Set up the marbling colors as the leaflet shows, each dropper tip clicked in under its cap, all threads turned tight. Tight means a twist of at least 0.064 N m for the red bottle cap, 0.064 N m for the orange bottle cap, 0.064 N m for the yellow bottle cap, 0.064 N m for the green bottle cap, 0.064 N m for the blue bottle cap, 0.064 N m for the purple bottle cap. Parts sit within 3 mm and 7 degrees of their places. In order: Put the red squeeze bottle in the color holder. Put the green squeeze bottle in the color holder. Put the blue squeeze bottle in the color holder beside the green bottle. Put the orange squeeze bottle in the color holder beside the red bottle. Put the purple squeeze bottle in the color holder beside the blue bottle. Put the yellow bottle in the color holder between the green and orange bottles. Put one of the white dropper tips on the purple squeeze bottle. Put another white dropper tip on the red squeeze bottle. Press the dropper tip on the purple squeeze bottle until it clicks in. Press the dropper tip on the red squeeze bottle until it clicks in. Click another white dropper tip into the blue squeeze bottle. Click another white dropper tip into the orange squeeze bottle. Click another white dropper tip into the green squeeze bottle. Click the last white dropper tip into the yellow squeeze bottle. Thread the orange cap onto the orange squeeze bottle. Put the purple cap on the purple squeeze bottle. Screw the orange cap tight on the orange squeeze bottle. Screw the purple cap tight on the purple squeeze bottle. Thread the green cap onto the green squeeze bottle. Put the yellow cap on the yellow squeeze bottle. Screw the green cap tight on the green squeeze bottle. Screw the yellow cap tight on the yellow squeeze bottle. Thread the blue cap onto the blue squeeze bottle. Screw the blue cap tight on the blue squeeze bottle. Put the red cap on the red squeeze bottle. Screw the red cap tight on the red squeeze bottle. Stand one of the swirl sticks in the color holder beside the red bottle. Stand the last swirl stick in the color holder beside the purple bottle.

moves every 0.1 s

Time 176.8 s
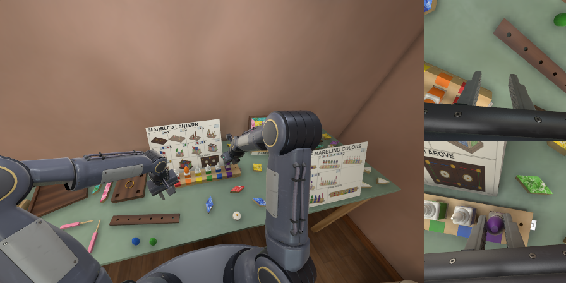C543 R523660381484593534590499545024e543548310 L451653328501600500418501443040e411550277

hold
hold
R500501498
R500498498
R501496499
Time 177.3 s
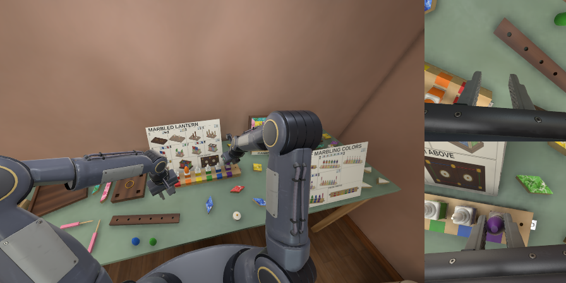C543 R523659381484593533589500545024e543547309 L451653328501600500418501443040e411550277

hold
R501498499
R500501499
R500503500
R500504499
